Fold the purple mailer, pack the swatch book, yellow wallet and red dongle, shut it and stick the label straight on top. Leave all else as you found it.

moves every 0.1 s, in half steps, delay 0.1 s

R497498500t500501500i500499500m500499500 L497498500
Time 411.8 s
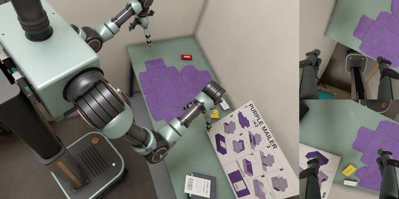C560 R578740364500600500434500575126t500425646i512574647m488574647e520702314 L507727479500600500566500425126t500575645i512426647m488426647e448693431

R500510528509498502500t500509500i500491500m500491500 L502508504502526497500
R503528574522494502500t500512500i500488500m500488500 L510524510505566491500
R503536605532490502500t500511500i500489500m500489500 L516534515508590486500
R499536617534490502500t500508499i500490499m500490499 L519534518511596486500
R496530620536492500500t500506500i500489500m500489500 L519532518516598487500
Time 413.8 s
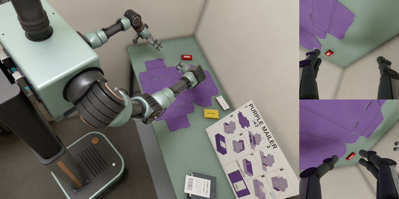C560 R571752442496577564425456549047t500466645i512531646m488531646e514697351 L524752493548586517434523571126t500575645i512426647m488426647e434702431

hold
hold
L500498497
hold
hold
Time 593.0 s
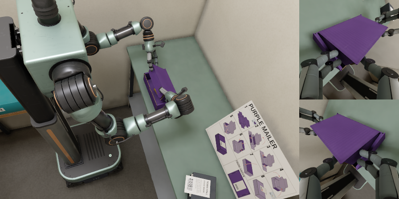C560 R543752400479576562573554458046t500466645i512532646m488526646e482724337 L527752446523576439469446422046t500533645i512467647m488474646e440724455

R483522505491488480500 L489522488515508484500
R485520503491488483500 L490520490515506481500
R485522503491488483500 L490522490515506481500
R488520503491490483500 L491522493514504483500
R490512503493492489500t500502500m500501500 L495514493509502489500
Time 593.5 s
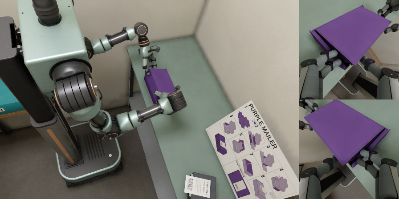C560 R540758399486584553584539461046t500466645i512533647m488526646e474726342 L524758445530580448458462418046t500533645i512465647m488474646e433726447

R496504502498496496500 L498504496502502494500
Lt500497500i500509499m500502501
Rt500504500i500492499m500497500
Rt500505499i500491499 Li500508499m500500501
R494496498500498500500t500506499m500496499 L494500495t500511503i500494501m500486503
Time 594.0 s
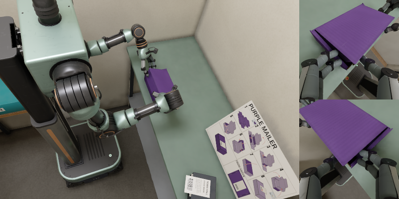C560 R539760399490586549587532463045t500467645i512532647m488526646e472726344 L523760444535580452455469416045t500533645i512467647m488476646e430727445

R489494494t500507499i500490499m500496499 L487498494499502502500t500534502i500467500m500459502
R486492492499498502500t500507499i500490498m500496499 L481496498498502503500t500548495i500457496m500449498
R486492489t500507499i500490499m500496500 L482498501499500504500t500539492i500457491m500450494
R489492488500500503500t500503500i500494499m500498500 L482504506499500504500t500522492m500452488
R493492487499500504500t500502500m500498500 L485492509498500503500t500510495
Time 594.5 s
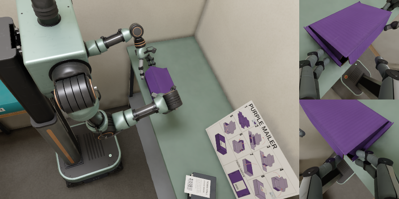C560 R536759397488587549587532463031t500474644i512523646m488521645e470727343 L520759444533581451455468417126t500576644i512427645m488434648e428727445

R497488478499500504500i500498500 L482486516t500502499m500491496
R502484468500500503500t500496501i500508501m500508501 L480484525498500503500t500503498
R506484464500500503500t500495501 L482482529m500501501
R504490475t500496501i500507501 L491488521
L497494508
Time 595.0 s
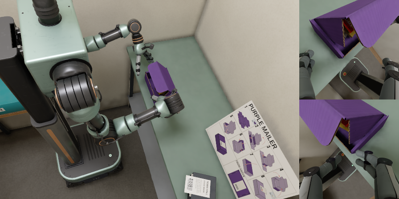C560 R536757392486586548586535463032t500473645i512523646m488522646e473727335 L516757448531581450457465417126t500585639i512415640m488414639e425727452

hold
R498498499
R499496494 L495496503
R502492488502500501500 L493494509499502502500
R504462483506504499500 L508494516502522491500
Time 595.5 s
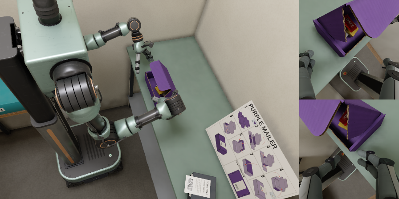C560 R537756389485586548586536463040t500470645i512528647m488527646e474726333 L516756450531581449457465417126t500587638i512415640m488414640e424727454

R502422478512508494500 L531498522506548477500
R492404484516502490500 L543496524509562466500
R481410495518492487500 L544492525507564462500
R474428513522476479500 L540496524506558464500
R474448530523462467500 L533504523506550467500
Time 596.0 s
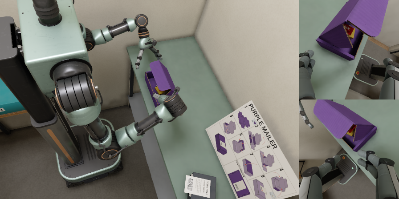C560 R536738386491581557588534466040t500470645i512528647m488527646e477724321 L523755456525577441421481442126t500587638i512415640m488414640e435724463

R479462542524452457500 L522524520504534475500
R483470548524448450500 L512544517502520484500
R486474550525446446500 L502564514502510491500
R488476547524452447500 L494572511
R495486542519460454500 L492554507
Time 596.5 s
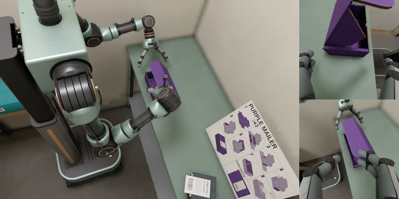C560 R531727397493570571599498512040t500470645i512528647m488527646e473726326 L529764461522574437406500467126t500587638i512415640m488414640e442721467

R503504538513472464500 L493522502
R510526539509484479500 L497504500
R514542537503494492500
R510536526
hold
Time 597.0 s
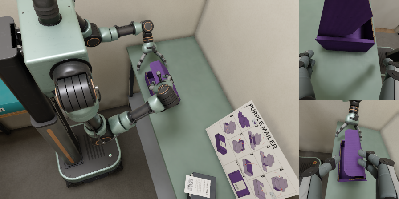C560 R533730408495563577590469531040t500470645i512528647m488527646e468727338 L528771462522574437406500467126t500587638i512415640m488414640e442721467

hold
hold
hold
hold
L498498499
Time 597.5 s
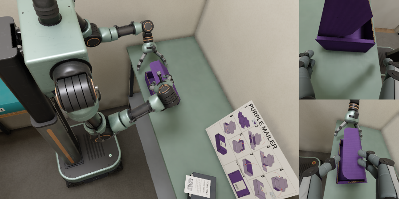C560 R533732410495564577590470531040t500470645i512528647m488527646e468727340 L528771462522574437406500467126t500587638i512415640m488414640e442721467

R500498497 L500496497
hold
hold
hold
L513510490498504499500
L527520478496506499500
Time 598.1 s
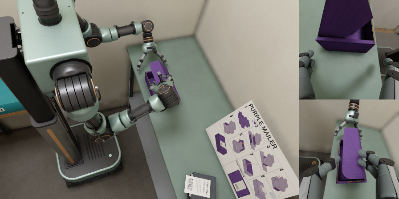C560 R534732409495564577590470531040t500470645i512528647m488527646e468727340 L528771462522574437406500467126t500587638i512415640m488414640e442721467

L524516473491504498500
L516508474485502496500
L507502475482500493500
L506500477482500493500
L503502477482500493500
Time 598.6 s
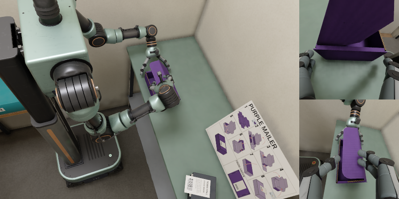C560 R534732409495564577590470531040t500470645i512528647m488527646e468727340 L534774455522567429405499470126t500587638i512415640m488414640e449719466

L505502478482498493500
L503502487
L499498494497500498500
hold
L498498499500500500500
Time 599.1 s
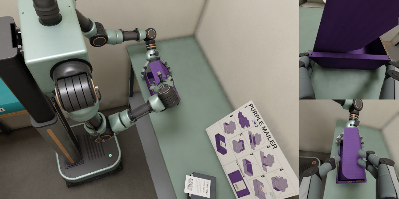C560 R534732409495564577590470531040t500470645i512528647m488527646e468727339 L535775451525557422405500469126t500587638i512415640m488414640e450718466

hold
hold
Lt500496503i500504503m500506504
Lt500488507i500512507m500513507
Lt500488507i500512506m500513506
Lt500491504i500500499m500513504
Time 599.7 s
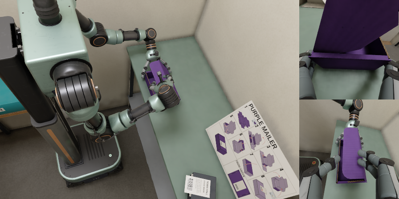C560 R534732409495564577590470531040t500470645i512528647m488527646e468727339 L535775451525557422405500469126t500583641i512418642m488419643e450718466

Lt500499500i500502501m500500499
Lt500494502i500508503m500502501
Lt500488504i500515506m500508503
Lt500486505m500510504
Lt500483506i500516506m500514505
hold
